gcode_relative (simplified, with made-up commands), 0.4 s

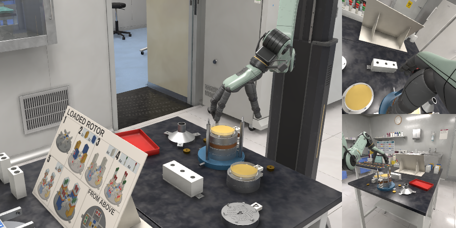R 628 121 216, 4 5 -100, 74 -67 0, 115, tips 19 -13 147, 27 125 149, 5 126 150, -16 126 145. Base. Camera 1739 798 749, -70 -61 -38, -66 76 0

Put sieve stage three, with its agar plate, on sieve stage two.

G91 G1 X-48.4 Y-75.3 Z-5.1 A-0.1 B0.0 C-0.4 S115.2
